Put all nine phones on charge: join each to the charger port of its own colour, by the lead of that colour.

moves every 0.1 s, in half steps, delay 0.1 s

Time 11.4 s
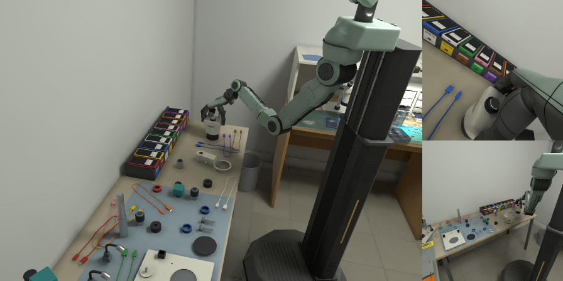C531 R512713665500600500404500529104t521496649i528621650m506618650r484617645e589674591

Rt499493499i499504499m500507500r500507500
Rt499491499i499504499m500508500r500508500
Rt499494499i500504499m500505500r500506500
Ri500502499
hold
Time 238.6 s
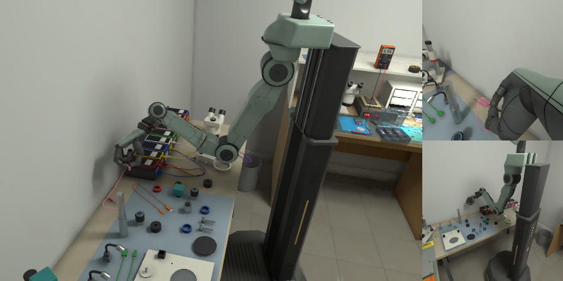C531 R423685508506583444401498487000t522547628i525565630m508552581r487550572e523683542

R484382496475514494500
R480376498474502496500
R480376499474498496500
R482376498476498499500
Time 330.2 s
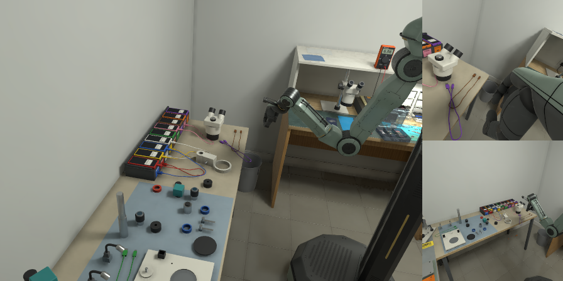C531 R577690616474597503512500599005t522539629i524574630m508552590r487549579e663678560

R500550500e505542498
R500544500e504540498
R500540500e502540499
R500540500e500540500
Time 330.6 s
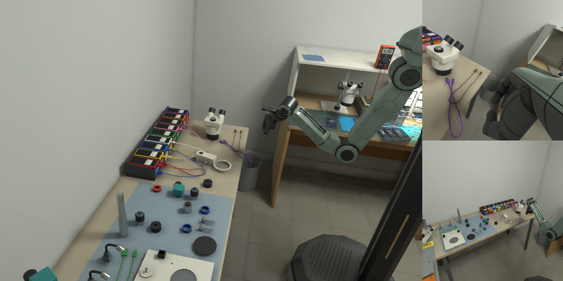C531 R577702616474597503512500599005t522539629i524574630m508552590r487549579e664689560

R500540500e500540500
R500538500e500540500
R500540500e500540500
R500538500e500540500
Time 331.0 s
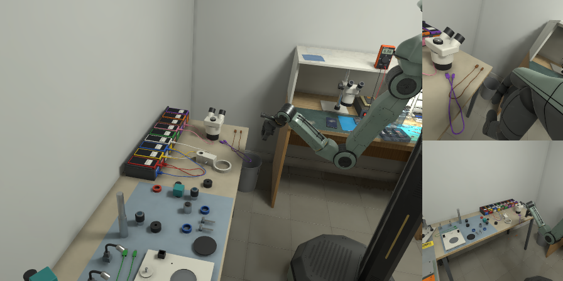C531 R577711616474597503512500599005t522539629i524574630m508552590r487549579e664698560

R500540500e500540500
R500538500e500540500
R500538500e498540501
R500540500e500540500
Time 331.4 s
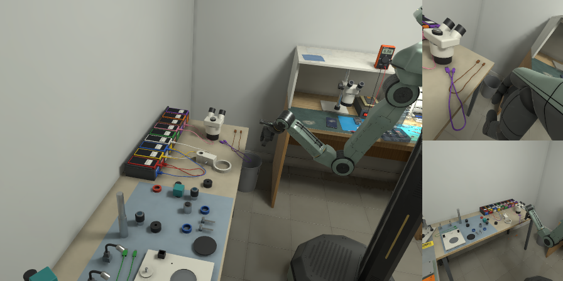C531 R577720616474597503512500599005t522539629i524574630m508552590r487549579e663707560

R500540500e500540500
R500538500e500540500
R500538500e500540500
R500538500e500540500
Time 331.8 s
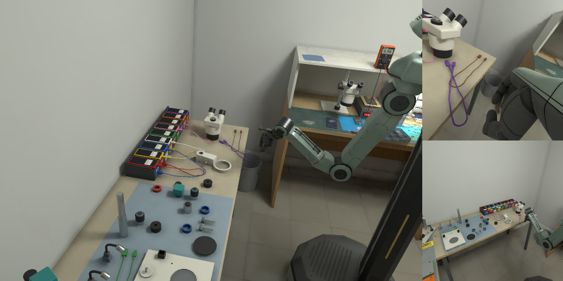C531 R577728616474597503512500599005t522539629i524574630m508552590r487549579e663716560

R500542500e502540499
R500538500e500540500
R500540500e500540500
R500540500e500540500
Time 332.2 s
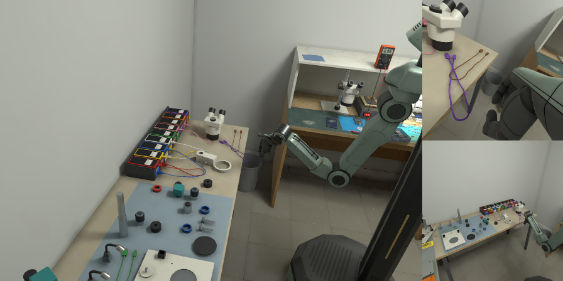C531 R577737616474597503512500599005t522539629i524574630m508552590r487549579e663725560

R500538500e500540500
R500536500e500540500
R500540500e500540500
R500540500e500540500
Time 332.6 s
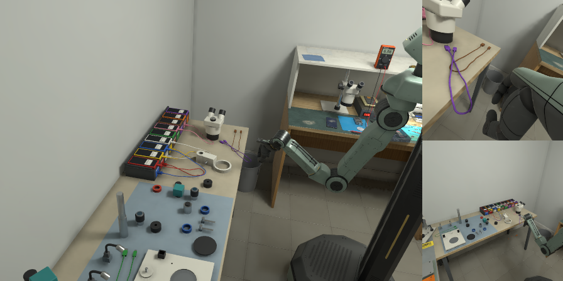C531 R577746616474597503512500599005t522539629i524574630m508552590r487549579e663734560

R500540500e500540500
R500542500e502540499
R500540500e500540500
R500538500e500540500
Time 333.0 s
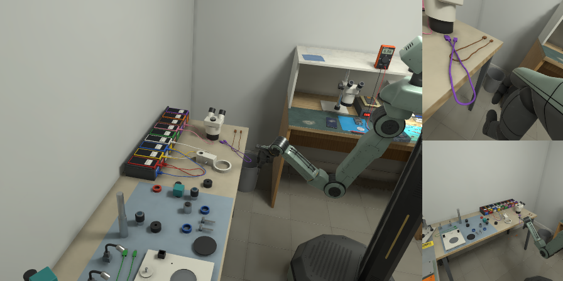C531 R577755616474597503512500599005t522539629i524574630m508552590r487549579e663742560

R500538500e500540500
R500540500e500540500
R500538500e500540500
R500538500e500540500
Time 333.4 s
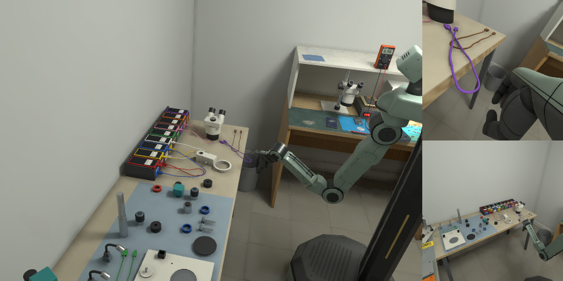C531 R577764616474597503512500599005t522539629i524574630m508552590r487549579e663751560

R500540500e500540500
R500540500e500540500
R500540500e500540500
R500540500e500540500
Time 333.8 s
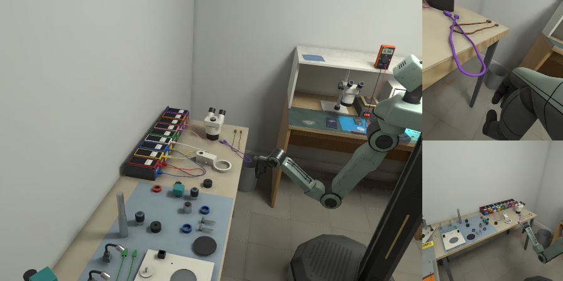C531 R577773616474597503512500599005t522539629i524574630m508552590r487549579e663760560

R500536500e498540501
R500530500e496540502
R500524500e496534502
R500518500e498522501
